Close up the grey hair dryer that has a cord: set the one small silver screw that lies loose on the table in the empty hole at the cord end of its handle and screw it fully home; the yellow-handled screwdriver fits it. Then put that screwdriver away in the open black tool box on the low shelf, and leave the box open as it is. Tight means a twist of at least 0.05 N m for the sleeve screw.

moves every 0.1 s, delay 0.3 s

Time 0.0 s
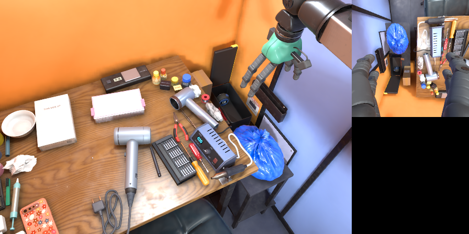C553 R565648398500600500410500457126t518426647i518574647m482574647r482426647e576587375

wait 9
R499500500t500501500i500499500m500499500r500501500
R493500499500501500500t500509500i500491500m500491500r500509500
R484500497500502500500t500512500i500488500m500488500r500512500
R475500495500503500500t500511500i500489500m500489500r500511500
R467500494500504500500t500508499i500490499m500490499r500510499
R458500492500506500500t500506500i500489500m500489500r500511500
R451500491500507500500t500505500i500489500m500489500r500511500
R446500490500508500500t500506500i500488500m500488500r500512500
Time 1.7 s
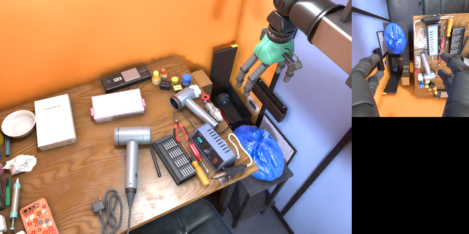C553 R557648396500600500408500461106t518439647i518561647m482561647r482439647e566587374

R442500489500509501500t500507500i500489496m500489496r500511496
R441500489500509501500t500508500i500489492m500489492r500511492
R442500489500509501500t500508500i500487485m500487485r500513485
R441500489500510500500t500509496i500488487m500488487r500512487
R441500489500510500500t500509493i500489492m500489492r500511492
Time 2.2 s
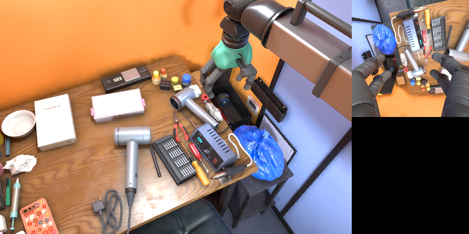C553 R527648391500600500403500475079t518449647i518543645m482543645r482457645e539587371

R441500490499510501500t500509490i500490497m500490497r500510497
R442500490499510501500t500512487i500489499m500489499r500512499
R442500489500511501500t500511491i500487500m500487500r500513500
R441500489500511501500t500509495i500495500m500495500r500505500
R441500489500511500500t500506499i500495500m500495500r500505500
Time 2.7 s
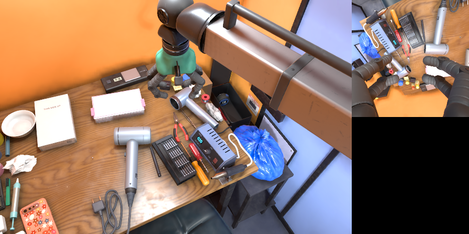C553 R491648385500600500400500496043t518465636i518524631m482524631r482476631e509587368

R442500489500512500500t500505500i500497500m500497500r500503500
R445500489500511501500t500507500
R449500491500510501500t500507500
R457500493500509500500t500507500
R465500493500508500500t500506500
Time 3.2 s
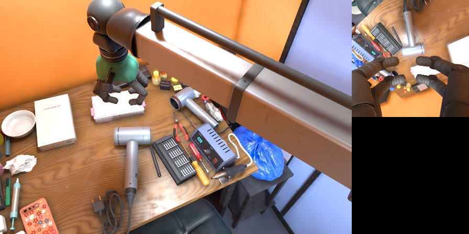C553 R461648380501600500401500516024t518476631i518516631m482516631r482485631e478587364

R474500495500506501500t500501498i500497498m500497498r500503498
R481500496500504501500t500503498i500494497m500494497r500506497
R486500497500503500500t500501500i500500499m500500499r500499500
R488500498500502500500i500502501m500502501r500498501
R493500499
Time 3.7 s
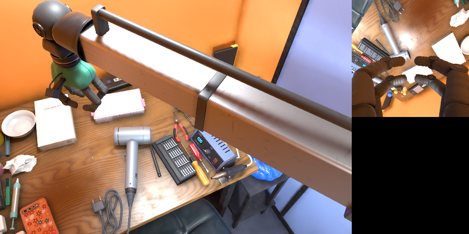C553 R441648377500600500405500531013t518484630i518513630m482513630r482487630e461587362

hold
hold
R500500500500501500500
R500503500
R500507500e500507501
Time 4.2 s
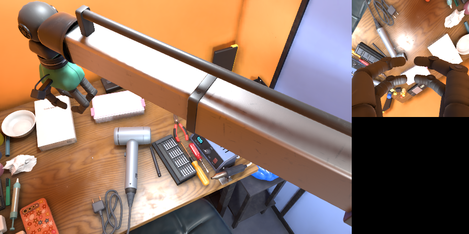C553 R437648376500600500406500533013t518486631i518514630m482514630r482486630e458587362

R500512500e500512501
R500517500e500517501
R500522500e500520501
R500526500e500521501
R500528500e500522501
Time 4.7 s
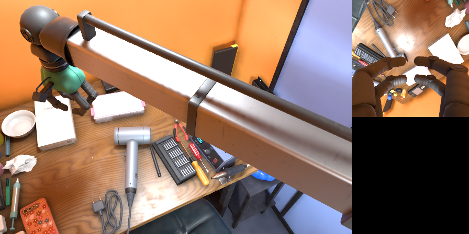C553 R437652376500600500406500534013t518486631i518514630m482514630r482486630e458592362

R500528500e500521501
R500527500e500521501
R500528500e500521501
R500528500e500521501
R500528500e500521501
